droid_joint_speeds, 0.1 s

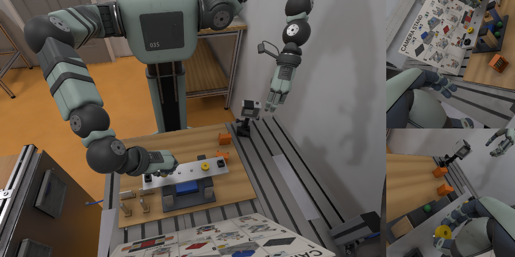R joints 108 13 38 60 7 -63 -105, 566 -69 149, -3 0 -100, -26 96 1, 17, tips 13 25 104, 19 54 105, 6 55 105, -8 36 47. L joints 171 43 -9 126 9 -11 -62, 436 294 225, 0 1 -100, -86 52 0, 44, tips 13 -11 104, 20 -68 105, 5 -68 105, -8 -34 55. Torso joints 745. Base. Camera 845 -40 635, -65 13 -75, 20 98 0

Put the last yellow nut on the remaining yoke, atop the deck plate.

[-0.02, 0.00, -0.01, -0.02, -0.01, 0.00, -0.01, 0.98, 0.000, 0.000, 0.000, 0.000, 0.000, 0.000, 0.000, 0.000, 0.000, 0.000, 0.000, 0.000, 0.00, 0.00, 0.00, 0.00, 0.00, 0.00, 0.00, 0.45, 0.000, 0.000, 0.000, 0.000, 0.000, 0.000, 0.000, 0.000, 0.000, 0.000, 0.000, 0.000, 0.000, 0.000, 0.000, 0.00]
